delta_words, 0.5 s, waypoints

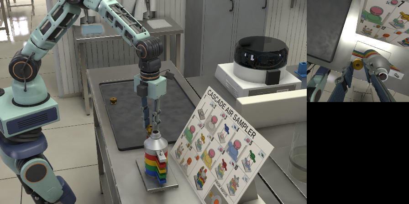R -19 735 1226, 0 100 1, 77 1 -64, 29. Base. Camera 910, -1 47 88, 100 1 0

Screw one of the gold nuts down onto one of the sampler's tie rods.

R right 1 cw 59 tipleft 1 close 10 B500500500
